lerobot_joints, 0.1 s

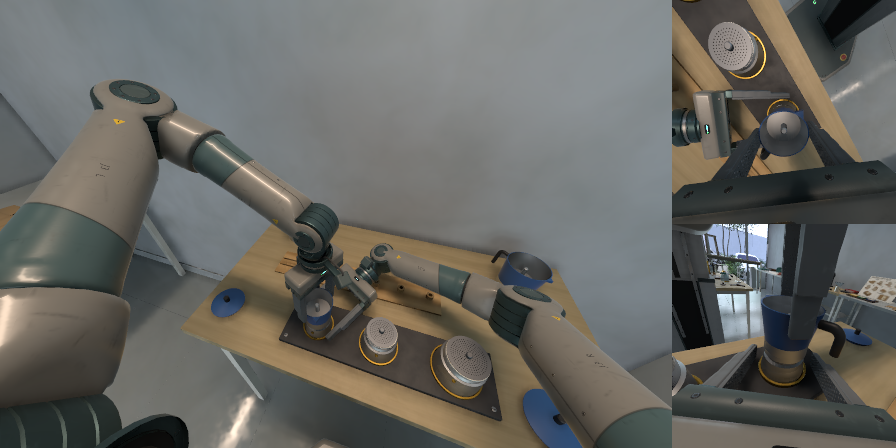R joints 63 9 -90 70 -42 75 -99, 430 153 41, -75 57 -34, 60 80 0, 98. L joints 111 32 -122 135 -93 66 162, 428 154 125, 2 5 -100, -89 45 1, 83. Torso joints 754. Base. Camera 139 24 640, 75 21 -63, 26 -96 0
{"right_j1.pos": 62.7, "right_j2.pos": 8.9, "right_j3.pos": -90.5, "right_j4.pos": 70.0, "right_j5.pos": -41.9, "right_j6.pos": 75.1, "right_j7.pos": -99.1, "right_grip.pos": 77, "left_j1.pos": 111.1, "left_j2.pos": 31.7, "left_j3.pos": -122.4, "left_j4.pos": 135.0, "left_j5.pos": -92.5, "left_j6.pos": 65.9, "left_j7.pos": 161.9, "left_grip.pos": 65, "t1.pos": 754.2, "forward.pos": 0.0, "left.pos": 0.0, "turn_left.pos": 0.0}

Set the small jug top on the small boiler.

{"right_j1.pos": 62.7, "right_j2.pos": 8.9, "right_j3.pos": -90.5, "right_j4.pos": 70.0, "right_j5.pos": -41.9, "right_j6.pos": 75.1, "right_j7.pos": -99.1, "right_grip.pos": 77, "left_j1.pos": 111.0, "left_j2.pos": 31.8, "left_j3.pos": -122.5, "left_j4.pos": 134.9, "left_j5.pos": -92.6, "left_j6.pos": 65.8, "left_j7.pos": 161.8, "left_grip.pos": 75, "t1.pos": 754.2, "forward.pos": 0.0, "left.pos": 0.0, "turn_left.pos": 0.0}
